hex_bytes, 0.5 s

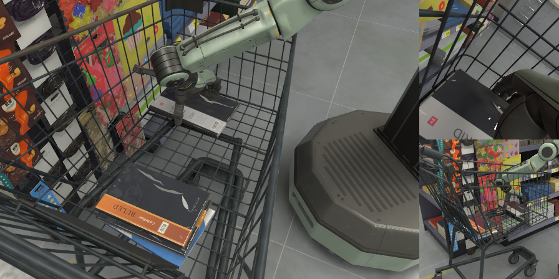R -49 705 701, -3 100 1, 48 1 88, 115, tips 20 -19 143, 28 133 144, 5 134 145, -16 132 143. Camera 1227, 0 78 63, 100 0 0

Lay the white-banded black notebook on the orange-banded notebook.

8137F95508008008000008028518167F87D18118007EF8007FD7F2809
